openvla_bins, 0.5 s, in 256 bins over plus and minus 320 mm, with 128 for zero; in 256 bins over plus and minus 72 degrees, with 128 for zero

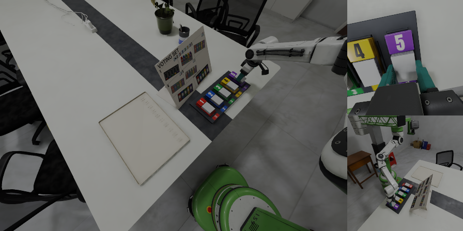R 450 -257 773, 1 34 94, 74 -64 22, 45. Base. Head -42 65. Camera 657, 0 -42 -91

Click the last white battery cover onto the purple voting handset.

128 129 130 121 127 129 89 128 128 128 128 128
